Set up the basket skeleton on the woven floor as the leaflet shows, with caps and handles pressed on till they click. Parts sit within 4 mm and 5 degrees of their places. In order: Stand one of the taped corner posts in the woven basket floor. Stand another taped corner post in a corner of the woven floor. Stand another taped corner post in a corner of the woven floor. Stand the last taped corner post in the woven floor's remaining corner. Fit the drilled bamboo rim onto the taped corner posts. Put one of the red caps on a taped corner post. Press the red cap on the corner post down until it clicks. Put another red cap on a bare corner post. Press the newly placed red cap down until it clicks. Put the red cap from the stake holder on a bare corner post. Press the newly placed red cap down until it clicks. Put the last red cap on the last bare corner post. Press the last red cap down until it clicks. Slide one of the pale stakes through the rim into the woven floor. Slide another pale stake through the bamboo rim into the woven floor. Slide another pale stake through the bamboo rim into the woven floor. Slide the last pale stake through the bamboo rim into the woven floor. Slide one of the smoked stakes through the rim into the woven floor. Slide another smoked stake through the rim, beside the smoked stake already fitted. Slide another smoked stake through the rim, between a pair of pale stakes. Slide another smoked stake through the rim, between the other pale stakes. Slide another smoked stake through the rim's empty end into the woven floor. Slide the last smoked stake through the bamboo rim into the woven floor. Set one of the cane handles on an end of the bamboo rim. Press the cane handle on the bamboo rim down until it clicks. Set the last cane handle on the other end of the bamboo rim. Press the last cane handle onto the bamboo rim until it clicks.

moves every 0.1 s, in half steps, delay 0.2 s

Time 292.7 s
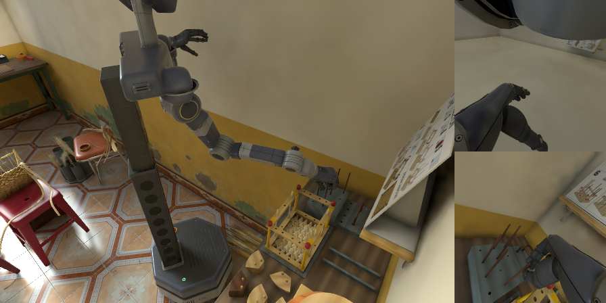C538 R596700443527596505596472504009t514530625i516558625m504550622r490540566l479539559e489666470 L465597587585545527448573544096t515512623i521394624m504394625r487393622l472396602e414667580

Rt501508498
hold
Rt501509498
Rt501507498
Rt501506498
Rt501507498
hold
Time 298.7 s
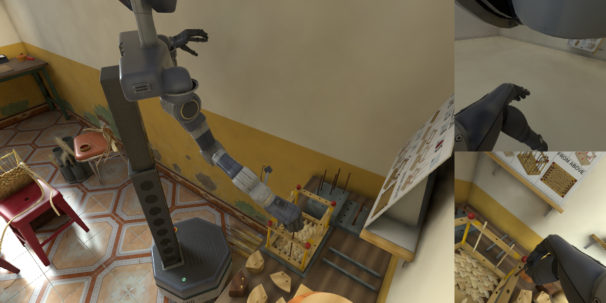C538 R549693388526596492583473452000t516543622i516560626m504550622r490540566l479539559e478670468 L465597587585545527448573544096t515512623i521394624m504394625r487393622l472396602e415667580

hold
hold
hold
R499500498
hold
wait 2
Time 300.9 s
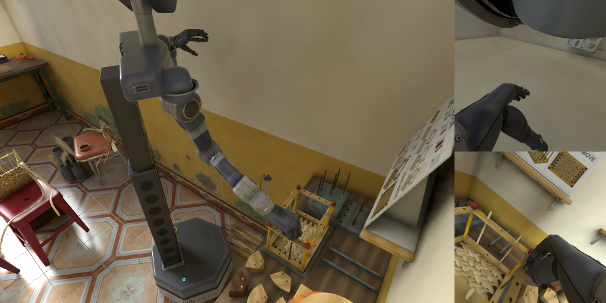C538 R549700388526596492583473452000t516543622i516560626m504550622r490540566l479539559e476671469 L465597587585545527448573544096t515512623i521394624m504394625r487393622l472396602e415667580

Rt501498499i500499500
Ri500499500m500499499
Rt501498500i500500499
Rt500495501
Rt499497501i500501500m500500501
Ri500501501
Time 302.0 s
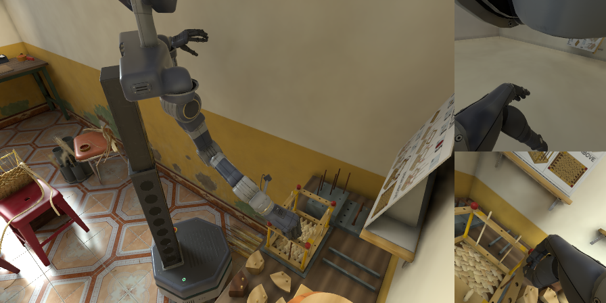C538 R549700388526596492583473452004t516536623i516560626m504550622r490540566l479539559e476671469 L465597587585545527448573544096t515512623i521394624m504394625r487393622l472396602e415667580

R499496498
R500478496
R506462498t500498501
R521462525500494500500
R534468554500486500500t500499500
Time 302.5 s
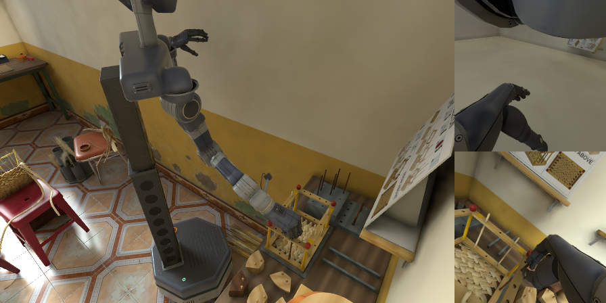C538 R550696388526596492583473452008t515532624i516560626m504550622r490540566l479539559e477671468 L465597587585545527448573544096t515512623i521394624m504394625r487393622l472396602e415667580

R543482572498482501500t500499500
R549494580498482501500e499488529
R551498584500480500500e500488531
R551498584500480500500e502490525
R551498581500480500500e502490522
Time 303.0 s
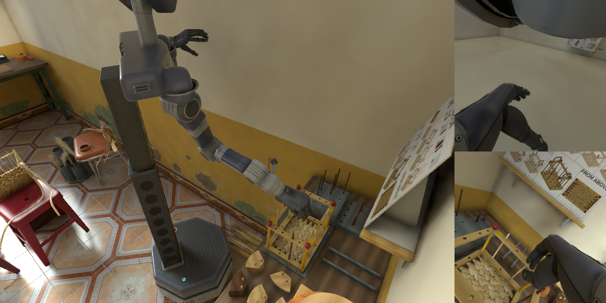C538 R564691410527596496591473468010t515530625i516560626m504550622r490540566l479539559e478668474 L465597587585545526448573544096t515512623i521394624m504394625r487393622l472396602e415667580

R551500581500480500500e507488522
R552500583499480498500e508486521
R551498584499480498500
R551498584500480500500
R551498581500482500500
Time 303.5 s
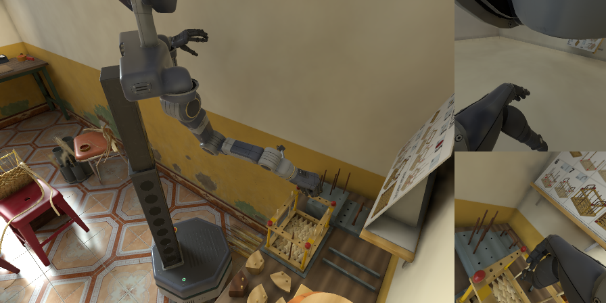C538 R577691431528596500595473484010t515530625i516560626m504550622r490540566l479539559e480665480 L465597587585545527448573544096t515512623i521394624m504394625r487393622l472396602e415666580

R550498579500482500500
R549498580502482499500e526480519
R544498569502484499500e525480517
R534498554499486498500e519484512
R515498528499492498500
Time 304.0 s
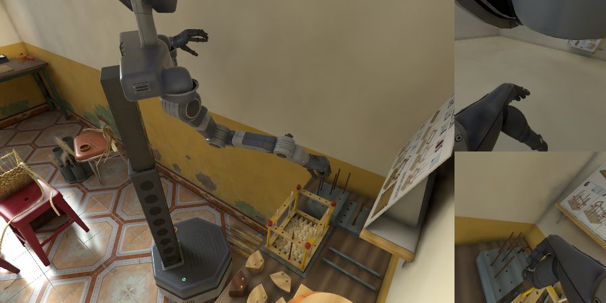C538 R592691454527596504596473500010t515530625i516560626m504550622r490540566l479539559e486660485 L465597587585545526448573544096t515512623i521394624m504394625r487393622l472396602e414667580

R503498508
R499498498
hold
hold
hold
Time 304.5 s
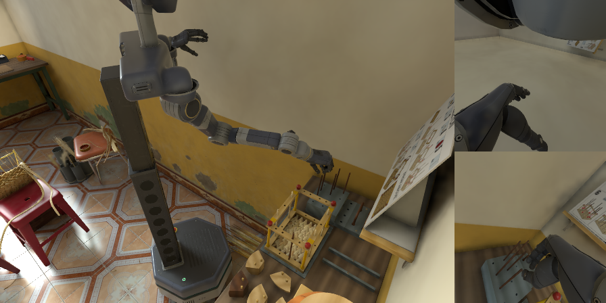C538 R594691458527596505596473504010t515530625i516560626m504550622r490540566l479539559e487659486 L465597587585545527448573544096t515512623i521394624m504394625r487393622l472396602e414667580

hold
R502518496
R506536494503500501500
R504538495
R498530497
R493520500
R491510501
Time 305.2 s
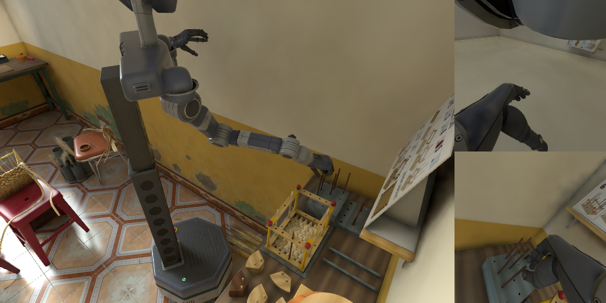C538 R595698457527596506596473504010t515530625i516560626m504550622r490540566l479539559e487660483 L465597587585545526448573544096t515512623i521394624m504394625r487393622l472396602e414667580

hold
hold
hold
Rt499501501
Rt501508498
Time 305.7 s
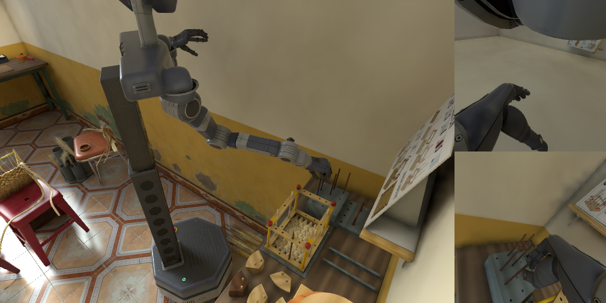C538 R594700458527596506596473504010t515530625i516560626m504550622r490540566l479539559e486661483 L465597587585545527448573544096t515512623i521394624m504394625r487393622l472396602e414667580

R497498499t501509498
Rt501509498
Rt501507498
Rt501506498
Rt501506498
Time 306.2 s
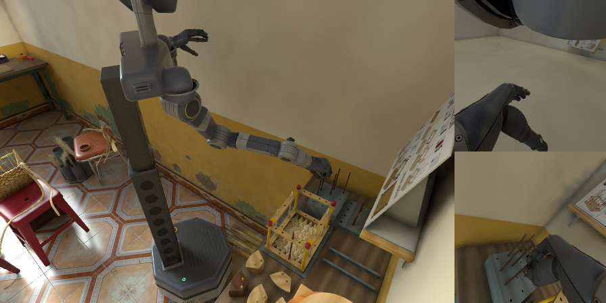C538 R594700458527596506596473504000t516540623i516560626m504550622r490540566l479539559e485661483 L465597587585545526448573544096t515512623i521394624m504394625r487393622l472396602e414667580

Rt501505499
Rt500504499
Ri500498499
hold
Rt500502499
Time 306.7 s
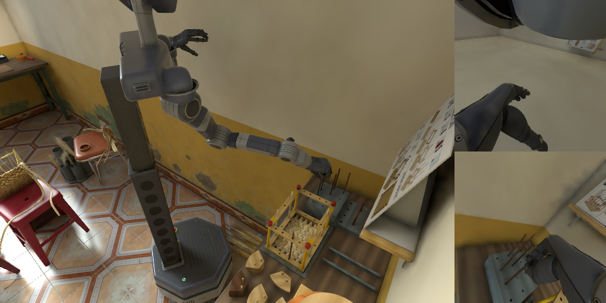C538 R594700458527596506596473504000t516543622i516561626m504550623r490540566l479539559e485661483 L465597587585545526448573544096t515512623i521394624m504394625r487393622l472396602e414667580

R499496498
R499474498
R499448498
R497438499e516480518
R497434499e520476520
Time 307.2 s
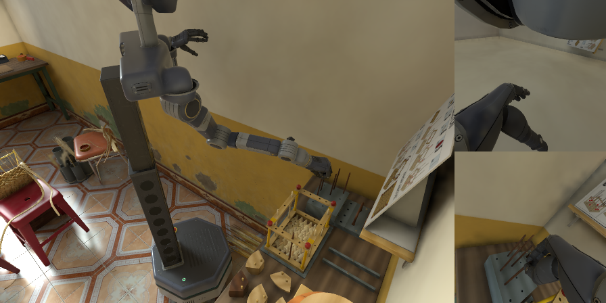C538 R594694458527596506596473504000t516543622i516560626m504550623r490540566l479539559e486660484 L465597587585545527448573544096t515512623i521394624m504394625r487393622l472396602e414667580

R499426498e525474520
R500416496e529470520
R498406497e533464519
R497398495e536458520
R488400484500506500500e533458519
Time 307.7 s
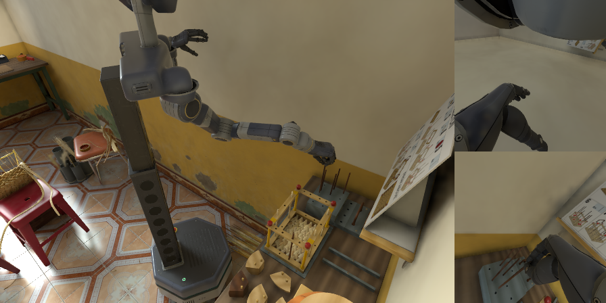C538 R594675458527596506596473504000t516543622i516560626m504550623r490540566l479539559e493652490 L465597587585545527448573544096t515512623i521394624m504394625r487393622l472396602e414667580

R476412470500516500500e523464518
R461442454500526500500e504482514
R451472441500532500500e488498510
R448492436500534500500e481506507
R447498434501536502500
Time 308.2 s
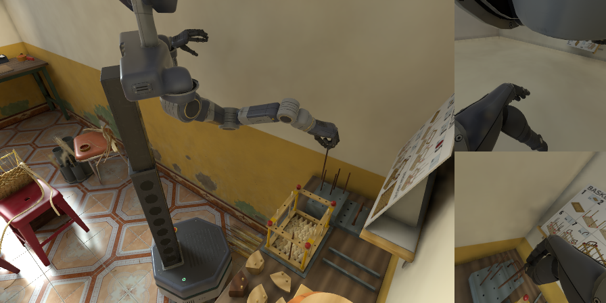C538 R588653450528596502596473489000t516543622i516560626m504550623r490540566l479539559e496646494 L465597587585545526448573544096t515512623i521394624m504394625r487393622l472396602e414666580

R447500434501536502500
R447502434500536500500
R448500433498536501500
R448500433498536501500e494498506
R447500434500536500500
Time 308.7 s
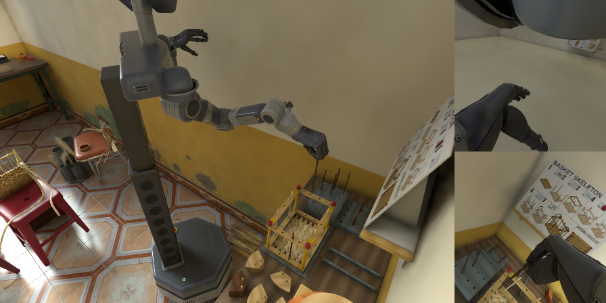C538 R572653430526596492585473455000t516543622i516560626m504550623r490540566l479539559e492648495 L465597587585545526448573544096t515512623i521394624m504394625r487393622l472396602e415667580

R448500436500536500500
R448500436500536500500
R447500434499536503500
R448500433499536503500
R448500433500536500500e518490495
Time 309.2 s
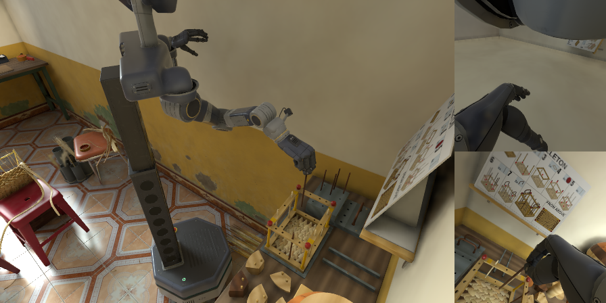C538 R558653414523596484567473431000t516543622i516560626m504550623r490540566l479539559e492648495 L465597587585545526448573544096t515512623i521394624m504394625r487393622l472396602e414667580

R448500433500536500500
R451504438500534500500
R463520453500524500500
R476534470498514501500
R489524486498508501500
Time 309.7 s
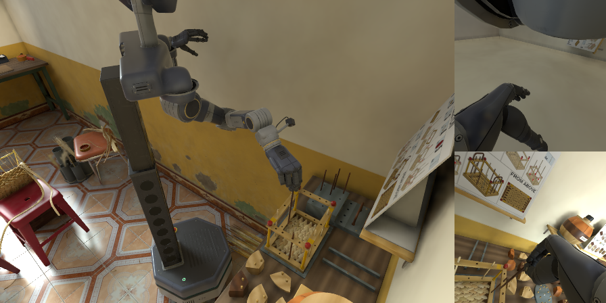C538 R545654397516596478541473413000t516543622i516560626m504550623r490540566l479539559e496647493 L465597587585545526448573544096t515512623i521394624m504394625r487393622l472396602e415667580

R495508496
hold
hold
hold
hold
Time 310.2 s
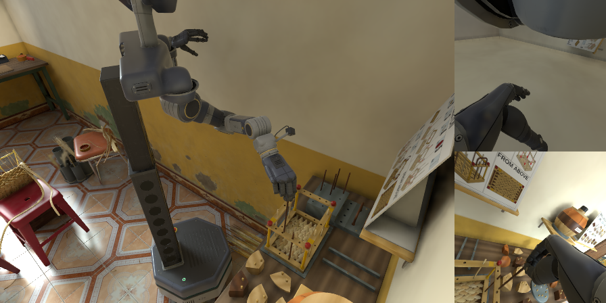C538 R543658395514596477536473411000t516543622i516560626m504550623r490540566l479539559e494649492 L465597587585545527448573544096t515512623i521394624m504394625r487393622l472396602e414667580

hold
R496502500503500501500
R493506504
hold
hold
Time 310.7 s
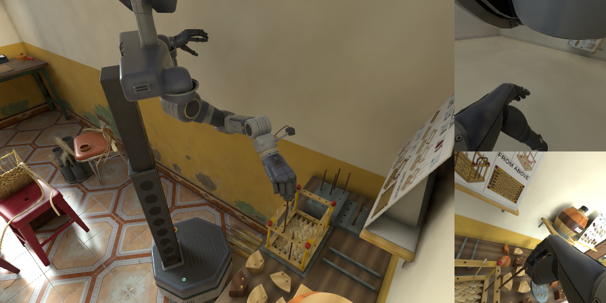C538 R542659395514596478536474411000t516543622i516560626m504550623r490540566l479539559e494649493 L465597587585545527448573544096t515512623i521394624m504394625r487393622l472396602e414667580

R499500498
hold
hold
hold
hold
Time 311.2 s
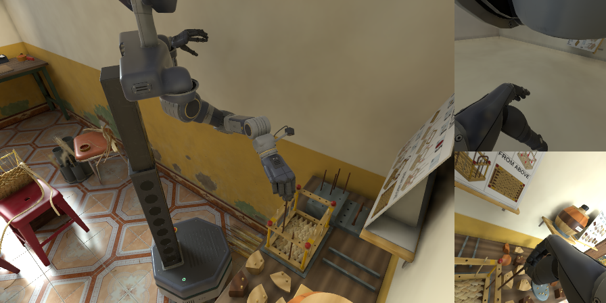C538 R542659395514596478536474411000t516543622i516560626m504550623r490540566l479539559e494649493 L465597587585545527448573544096t515512623i521394624m504394625r487393622l472396602e415667580

R499506498
R499512498
R499514498
R496518498
R496526498
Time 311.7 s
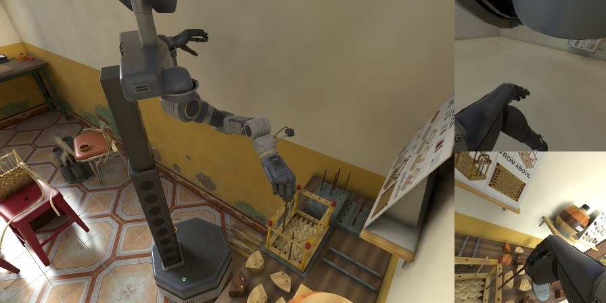C538 R542661395514596478537474411000t516543622i516560626m504550623r490540566l479539559e492650493 L465597587585545526448573544096t515512623i521394624m504394625r487393622l472396602e414667580

R499538498
R499558498e469516500
R499578498e461520499
R498588497502500499500e459522495
R498590497e464518495
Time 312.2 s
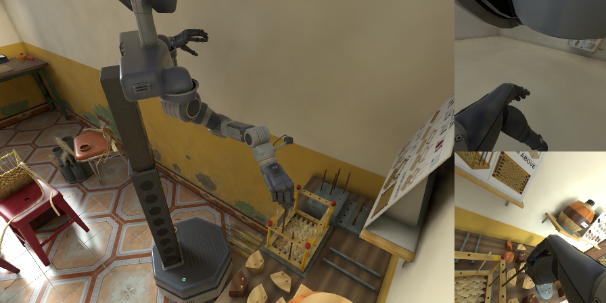C538 R542672395514596478537474411000t516543622i516560626m504550623r490540566l479539559e484655493 L465597587585545527448573544096t515512623i521394624m504394625r487393622l472396602e414667580

R498576497
R498558497
R499532498
hold
R497500499
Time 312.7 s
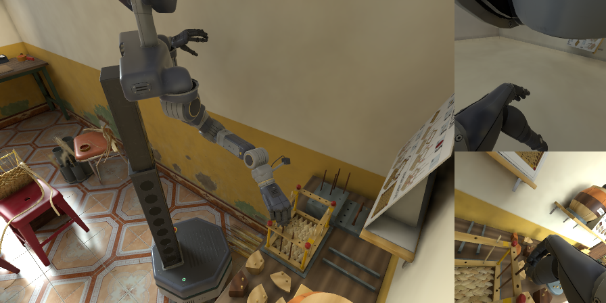C538 R542693395514597478537475410000t516543622i516560626m504550623r490540566l479539559e478658491 L465597587585545527448573544096t515512623i521394624m504394625r487393622l472396602e415667580

hold
hold
hold
hold
R499506498
